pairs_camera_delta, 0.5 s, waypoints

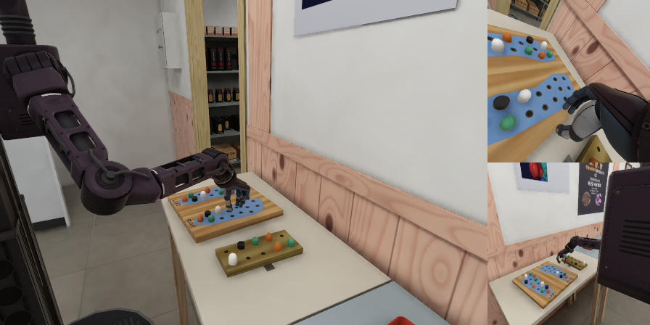R -27 135 852, 1 94 33, 62 -27 74, 27, tips 12 19 104, 20 58 105, 5 59 105, -8 34 55, -18 34 49. Camera 491, -2 -94 -33

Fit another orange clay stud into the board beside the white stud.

position x=+99 y=+35 z=-83 rotation rx=-0.2 ry=+6.3 rz=+1.9 thumb thumb_x=+0 thumb_y=+0 thumb_z=+0 index index_x=+0 index_y=+0 index_z=+0 middle middle_x=+0 middle_y=+0 middle_z=+0 ring ring_x=+0 ring_y=+0 ring_z=+1 little little_x=+0 little_y=+0 little_z=-1
